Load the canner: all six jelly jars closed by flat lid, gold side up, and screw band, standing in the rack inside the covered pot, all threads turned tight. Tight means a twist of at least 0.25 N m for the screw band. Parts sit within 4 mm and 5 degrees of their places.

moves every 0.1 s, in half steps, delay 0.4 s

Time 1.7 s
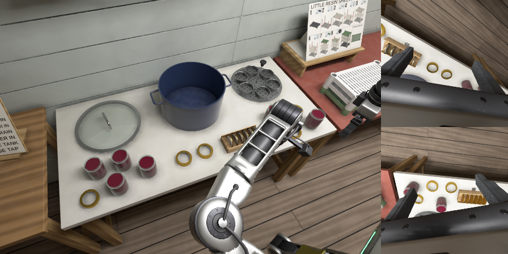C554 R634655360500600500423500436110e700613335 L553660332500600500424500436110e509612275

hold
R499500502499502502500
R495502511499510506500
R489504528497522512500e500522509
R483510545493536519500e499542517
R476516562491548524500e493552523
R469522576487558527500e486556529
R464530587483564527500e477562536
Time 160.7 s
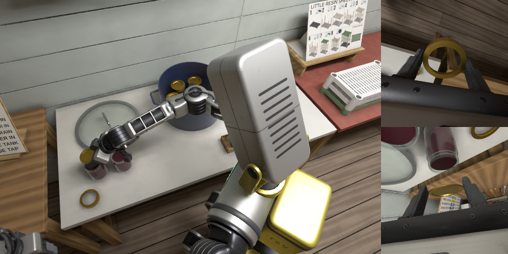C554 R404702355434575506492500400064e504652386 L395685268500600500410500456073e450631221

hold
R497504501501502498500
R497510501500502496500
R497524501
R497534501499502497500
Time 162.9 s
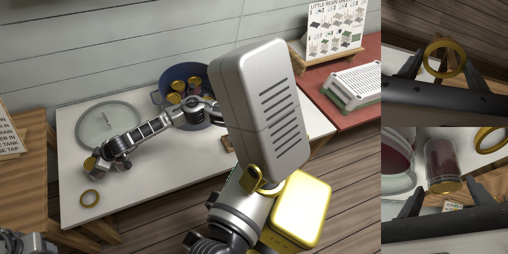C554 R403713354436577507490500401078e503658380 L395685268500600500410500456073e450631221

R549398523428530499500
R561410526410536493518
R566440529401538485500
R566466529400536478500
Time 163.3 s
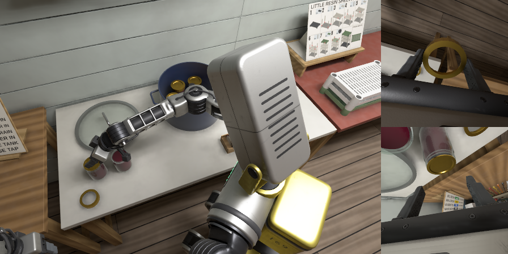C554 R406696355435576499484485402078e504652387 L395685268500600500410500456073e450631221

R569484528402534470500
R571492529401530461500
R572496531406526452500
R572496531408522446500
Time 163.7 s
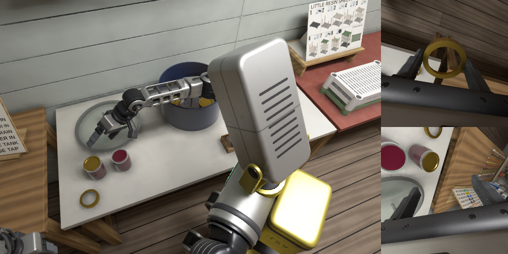C554 R421679362436568463455428447096e521655409 L395685268500600500410500456073e450631221

R572496529409516440500
R572496531413510435500
R563496530426504437500
R553496525440500443500
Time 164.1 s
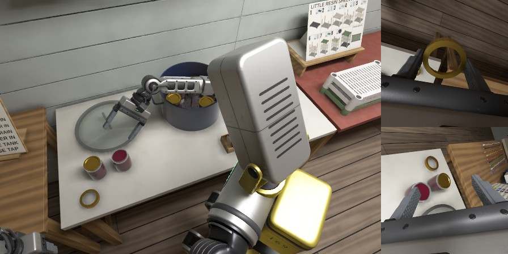C554 R436677368445550433425434512096e535666416 L395685268500600500410500456073e450631221

R534498516462500463500
R518498508481500480500
R508500502
hold
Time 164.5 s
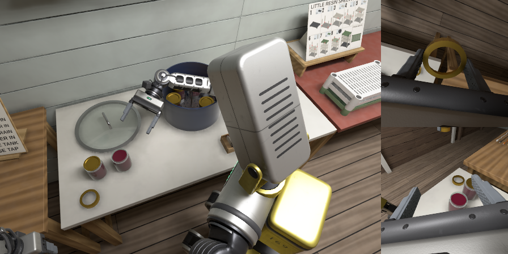C554 R449675374458531415409482538096e542671418 L395685268500600500410500456073e450631221

R500502500500498500500
hold
R500500500500500500500
hold
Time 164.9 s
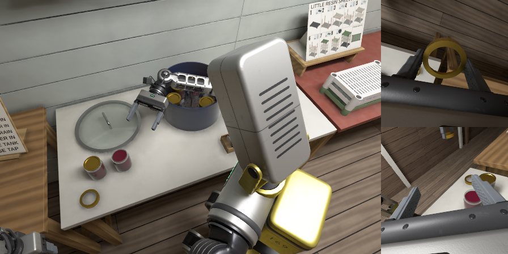C554 R453675375462524411408500539096e544673418 L395685268500600500410500456073e450631221

B500500499
B500500492
B500500480
B500500466
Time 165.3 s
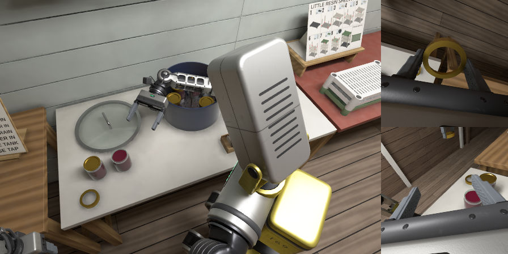C554 R453675375463524411408500539096e544673418 L395685268500600500410500456073e450631221

R501500503 L501500503 B500500453
L500500504 B500500443
R501500503 B500500435
B500500429
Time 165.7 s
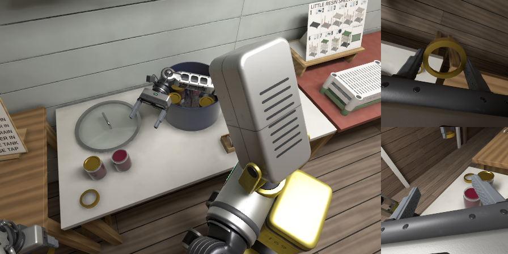C554 R457675381457525413410500544096e551673418 L393685277500600500408500461073e445631227

B500500427
B500500429
B500500433
B500500439
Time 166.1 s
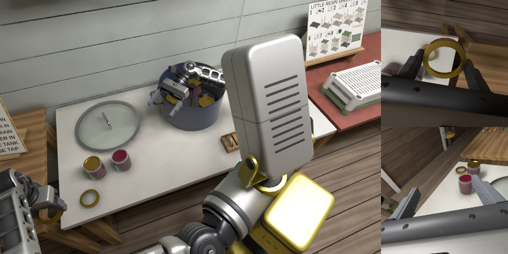C554 R472675396444525421419500558096e567673417 L391686304500600500403500477073e436631243

B500500449
B500500461
B500500474
R498500499 L499500497 B500500488
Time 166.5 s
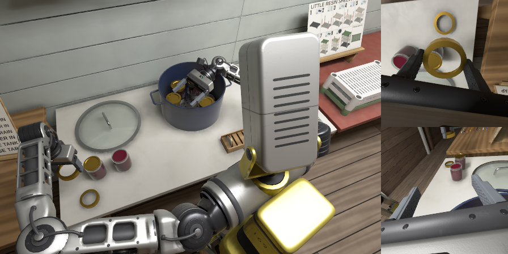C554 R494675410428524435433500574096e592673411 L396685338500600500400500498073e426631269

R496500498 L497500496
hold
hold
hold
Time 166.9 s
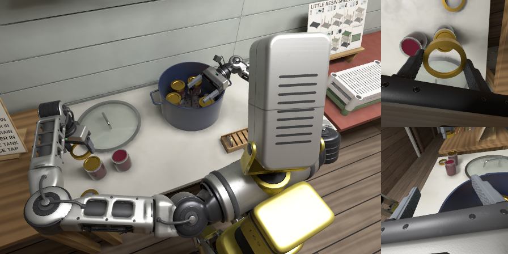C554 R506675416422524443441500581096e606673405 L401685354500600500400500509073e423631286

L499514502
L498536504
L500568504
L501590503
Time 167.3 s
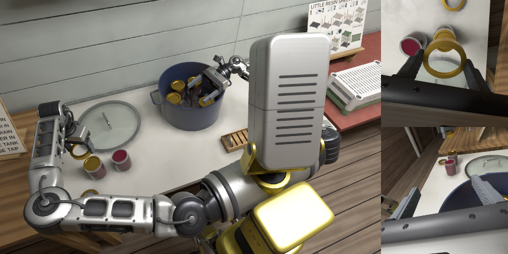C554 R505675416422524443441500581096e606673405 L400685354500600500400500509073e423631285

L500578500
L500548500
L500520500
hold
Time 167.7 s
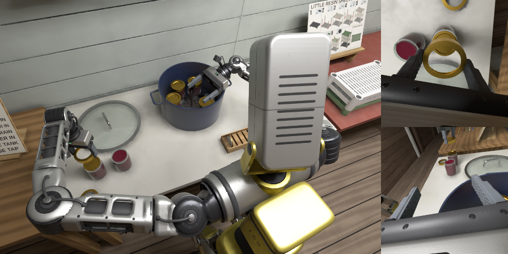C554 R505675416422524443441500581096e606673405 L400699355500600500400500509073e422635287

hold
L500506500
L500514500
L499530502
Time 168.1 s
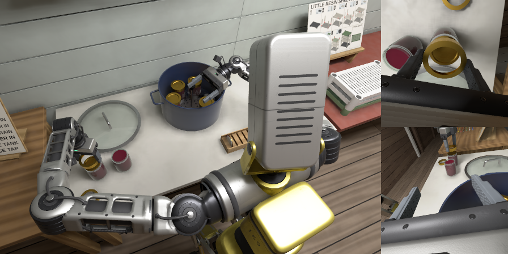C554 R505675416422524443441500581096e606673405 L400705355500600500400500509073e422637287

L499540502
L500534500
L500520500
L500510500
hold
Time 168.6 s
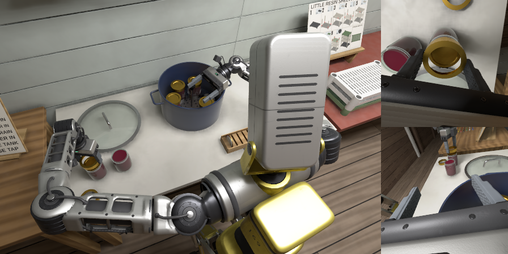C554 R505675416422524443441500581096e606673405 L400709355500600500400500509073e422638288

L500506500500500500500
hold
L500506500500502500500
L500506500500508500500
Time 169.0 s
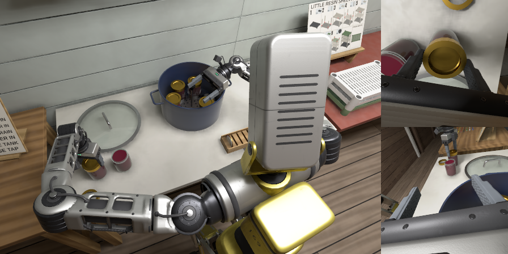C554 R505675416422524443441500581096e606673405 L400713355500600500400500509073e422639289

L500506500500518500500
L500506500500546500500e500494504
L500506500500574500500
L500506500500592500500
L500506500500602500500
